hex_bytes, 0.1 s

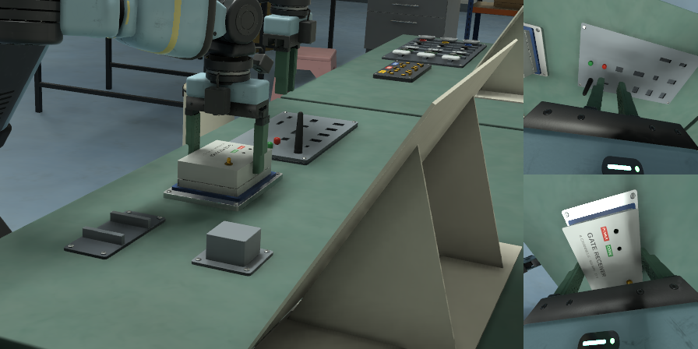R -36 368 1231, 1 100 0, 92 -1 -38, 93. L 54 303 1469, 0 100 0, 37 0 93, 24. Base. Camera 412, 1 30 95, 100 -5 0

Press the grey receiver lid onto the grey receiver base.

8008008338008008003E2800800800800800800C89800800800
